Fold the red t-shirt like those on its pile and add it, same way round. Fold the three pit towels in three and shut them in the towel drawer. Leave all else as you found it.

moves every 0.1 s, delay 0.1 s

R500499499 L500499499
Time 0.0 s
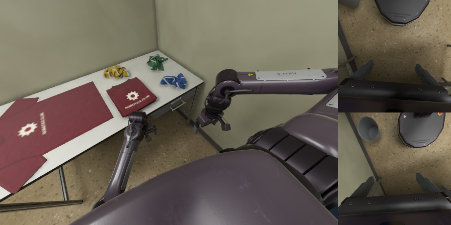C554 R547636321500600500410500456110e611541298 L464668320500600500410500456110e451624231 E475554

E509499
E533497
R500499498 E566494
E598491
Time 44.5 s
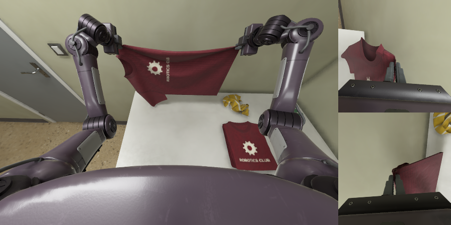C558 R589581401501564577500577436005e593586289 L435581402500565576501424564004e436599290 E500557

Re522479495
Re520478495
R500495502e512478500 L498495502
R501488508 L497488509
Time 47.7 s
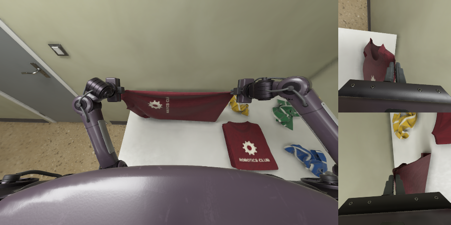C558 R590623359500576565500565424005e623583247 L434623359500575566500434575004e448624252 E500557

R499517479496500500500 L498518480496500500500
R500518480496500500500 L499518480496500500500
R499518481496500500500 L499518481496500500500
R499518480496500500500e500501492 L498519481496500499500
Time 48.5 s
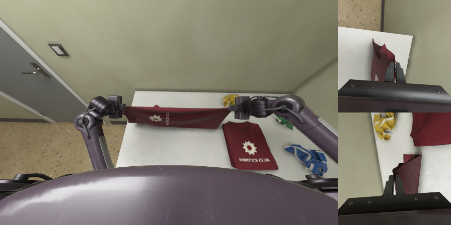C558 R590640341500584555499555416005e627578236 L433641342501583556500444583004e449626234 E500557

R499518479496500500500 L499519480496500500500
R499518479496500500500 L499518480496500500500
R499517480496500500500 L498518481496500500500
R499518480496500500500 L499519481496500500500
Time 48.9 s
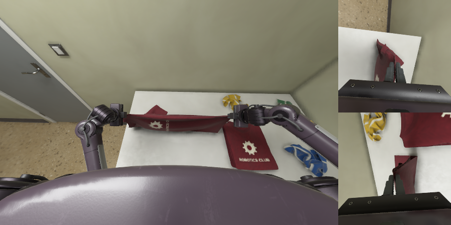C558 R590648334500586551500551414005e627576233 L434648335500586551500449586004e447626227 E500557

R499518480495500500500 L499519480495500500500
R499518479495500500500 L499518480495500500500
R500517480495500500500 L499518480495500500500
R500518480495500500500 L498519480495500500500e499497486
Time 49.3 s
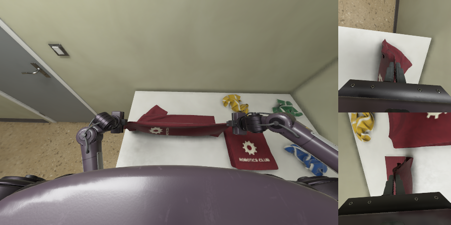C558 R590658324500590543500543410005e628575231 L434658325500590544500456590004e443625218 E500557

R499518480495500500500 L498519480495500500500e498496486
R499518479495500500500 L499519480495500500500e494496487
R499517479495500500500 L499518480495500500500e491496488
R499518480495500499500 L499518480495500500500e492496488
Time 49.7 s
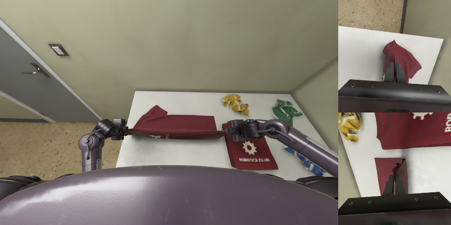C558 R590666316500593536500536407005e627576229 L433666317500593537500463593004e441623212 E500557

R499518480495500499500 L498518480495500500500e492495488
R499518480495500500500 L499519480495500500500
R499517480495500500500 L499519480495500500495
R499517480495500500500 L499519480495500500500
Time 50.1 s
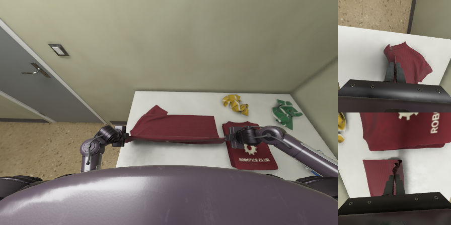C558 R590673309500595530500530405005e627578228 L433674310500595530500470595004e438621207 E500557

R499518480495501500500 L499518480495500500500
R499518479495500500500 L499518480495500500500
R499517480496500500500 L499518480496500500500
R499517479496500500500 L499518479496500500500
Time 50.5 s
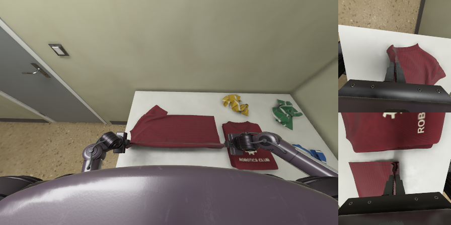C558 R590682300500597522500522403005e626580226 L433682301500597523500477597003e434619203 E500557

R499516479495500500500 L498517479495500500500
R499516479495500500500 L499517479495500500500
R499516479496500500500 L499517480495500500500
R499517478495500500500 L499517479495500500500
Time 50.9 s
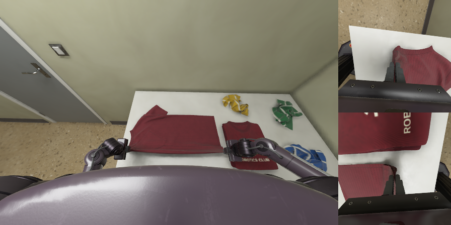C558 R589690291500599515499515401005e624582224 L433691291500599515500485599003e429615199 E500557

R499516479495500500500 L500517479496500500500
R499516479496500500500 L499517478496500500500e497496493
R499516479496500499500 L498516479495500500500e500497495
R499516479495500500500 L499516479495500500500
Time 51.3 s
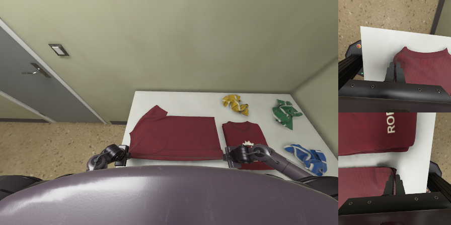C558 R590698281500600508500508400005e622585222 L433698283500600508500492600003e428613196 E500557

R500516479495500500500 L499517479495500500500
R499516479496500500500 L499517479496500500500
R499513483497500500500 L499513483497500500500
R499506490 L499507490498500500500
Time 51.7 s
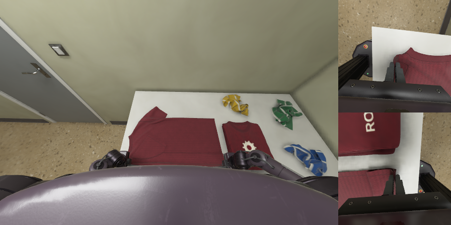C558 R589706273500600501500501400005e620588221 L433706274500600501500499600003e425612194 E500557

hold
hold
hold
hold
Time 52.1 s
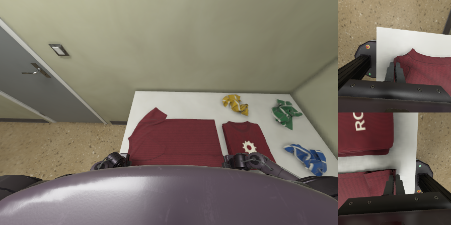C557 R589707271500600500500500400005e620588221 L433707273500600500500500600003e425612195 E500557

hold
R499500500 L499500500
L499501501
hold
hold
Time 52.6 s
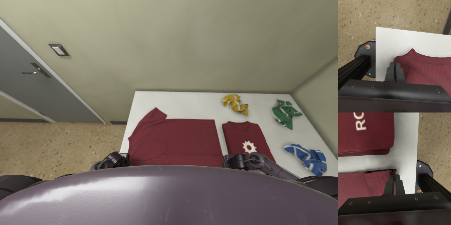C557 R589707272500600500500500400005e620589221 L433707273500600500500500600003e425612195 E500557

hold
hold
R500503499499500499500 L498503497
R500507499499500499515 L497505496499500500517
R500505497 L497504495
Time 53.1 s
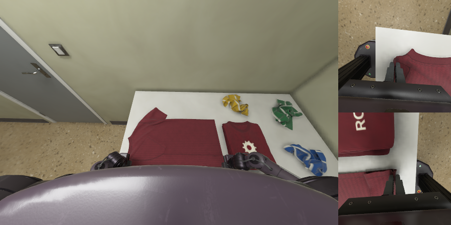C557 R589708272500600499499499400005e619590221 L433708273500600500500500600003e425612195 E500557

R500501496501500500535 L498502496500500500536
R499499496 L499500495
R499499496 L500499496
R500498497 L500498498
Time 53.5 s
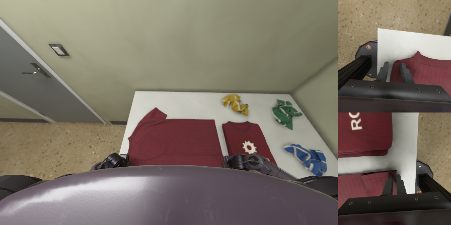C557 R589709271500600500499500400016e620589220 L433709271500600500500500600038e424611194 E500557

R500496499 L499496499
R499488500 L499489499
R499480500 L499480500
R499473500 L500473501
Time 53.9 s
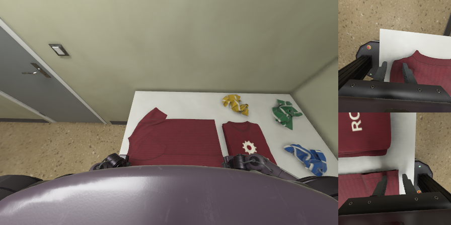C557 R589705270500600500499500400040e622585220 L433705271500600500501500600039e426611192 E500557

R499470501 L500471501e525502493
R499480501 L499481501
L499494500
hold
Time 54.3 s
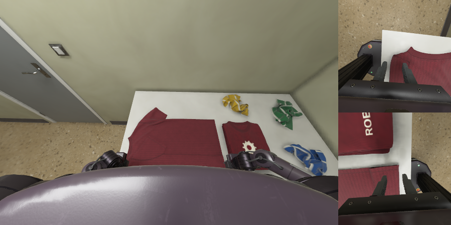C557 R589695271500600500500500400040e625579222 L432695272500600500500500600039e433611191 E500557

hold
R499499519 L507500519
R500499539 L514499540
R500500547 L517498549
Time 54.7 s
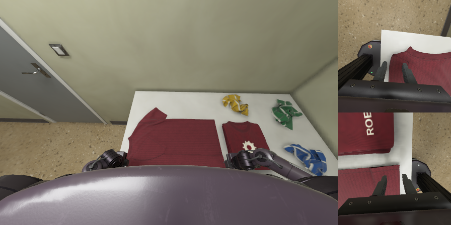C557 R589695275500600500499500400040e624582224 L434696275500600500500500600039e434613194 E500557

R500501547 L518498548
R499500546 L517498547
R498499544 L516498545
R499498543 L516498544
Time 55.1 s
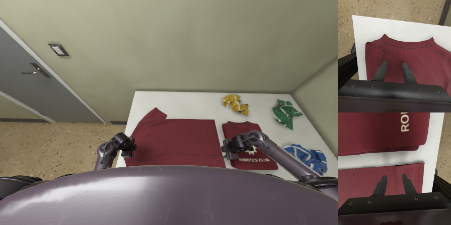C558 R589696297500600500499500400040e615598235 L442695298500600499500501600039e438624216 E500557

R499499544 L516498545
R499499545 L516498546
R499499545 L517498546
R499499544 L517498546
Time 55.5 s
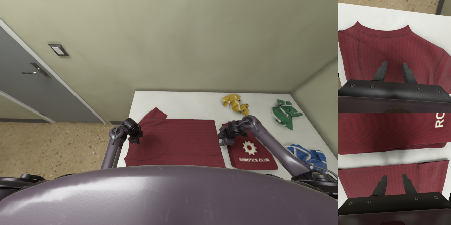C558 R589696317500600500499500400040e608604251 L450694319500600499500501600039e439626236 E500557

R499499544 L516498546
R499498544 L516497545
R499498544 L516497545
R499499544 L516497545
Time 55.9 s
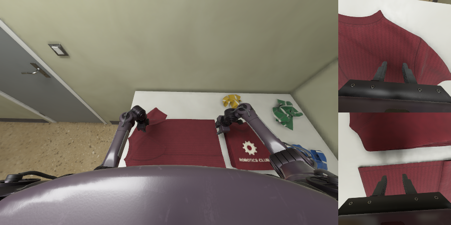C558 R589696337500600500499500400040e598604268 L457694340500600499500501600039e441622257 E500557

R499499541 L515497542
R500498525 L509497525
L502498507
hold
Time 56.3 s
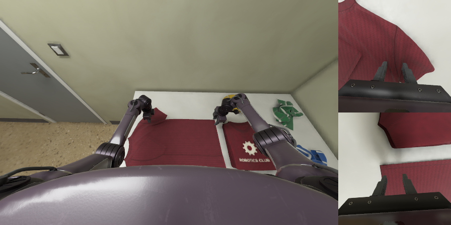C558 R589696350500600499500499400040e591600278 L462693353500600499500501600039e443617269 E500557

hold
R499498498
hold
R497500501 L499500501
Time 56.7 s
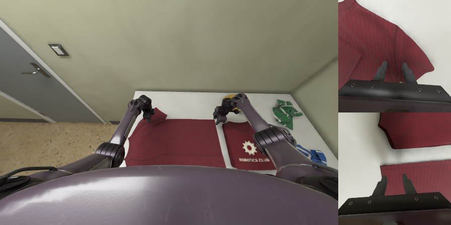C558 R589696351500600500499500400040e591600280 L462693354500600500500500600039e443617270 E500557

L499500500
hold
hold
hold
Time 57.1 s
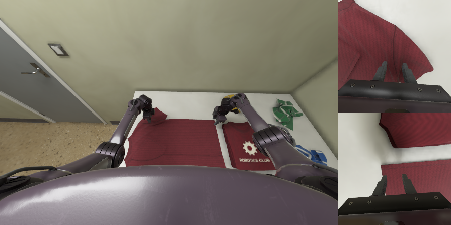C558 R589696351500600500499500400040e591600279 L462693354500600500500500600039e443617270 E500557

Re496502503 Le502501502
R499498499e498506502 L499499499e503505501
Re500508502 L500498499e502510501
Re502511501 Le502513501
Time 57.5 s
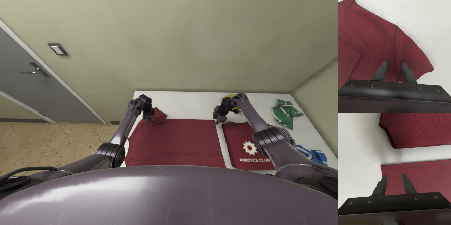C558 R588695351500600500499500400040e591601279 L462692354500600500500500600039e443617269 E500557

Re503513501 Le503516500
R499498498e503515502 Le504518500
Re502515503 Le505519501
Re502515503 Le505519501
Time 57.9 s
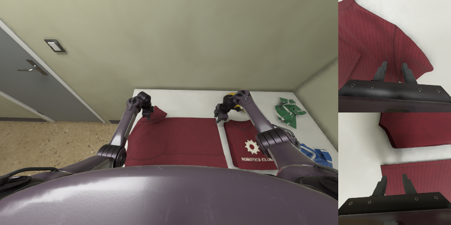C558 R589687351500600500499500400040e594601277 L462684354500600500500500600039e445619267 E500557

Re501514504 Le505517502
Re500513504 L499500499e504515502
R499499498e500510505 Le504513503
R499500498e499507505 Le503510503
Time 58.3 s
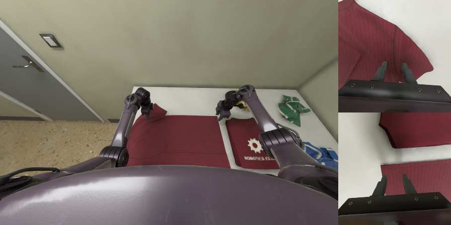C558 R588680351500600500499500400040e595599277 L462677354500600500500500600039e447618267 E500557

Re499504505
L499500499
hold
hold
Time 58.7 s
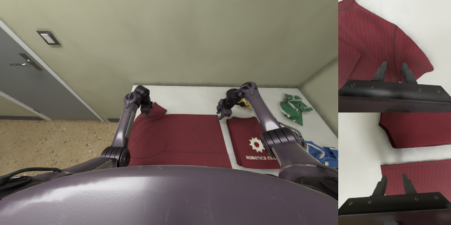C558 R589677351500600500499500400040e596598278 L462674354500600500500500600039e448618267 E500557

hold
Re494503503
Re488509501
Re483514499
R498499499e481514499
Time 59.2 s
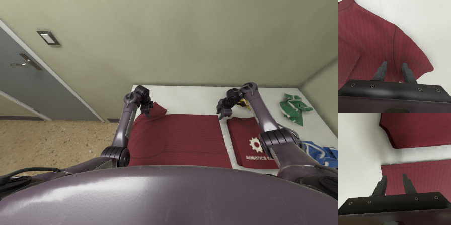C558 R589677351500600500499500400040e592602277 L462674354500600500500500600039e448618267 E500557

Re480514499
Re480513498
Re480513498
Re480512497
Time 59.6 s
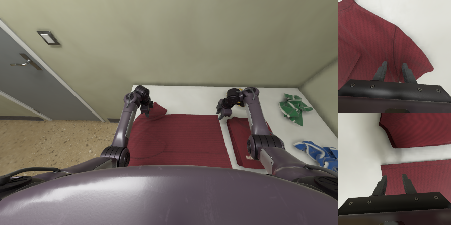C558 R588677351500600500499500400040e584608275 L462674354500600500500500600039e448618267 E500557

Re480511495
Re481510494
Re483510493
Re485509493
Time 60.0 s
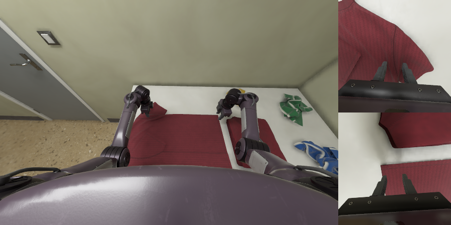C558 R588677351500600500499500400040e575614272 L462674354500600500500500600039e448618267 E500557

Re488508493
Re490507493
R500499498e491505493
Re493504493
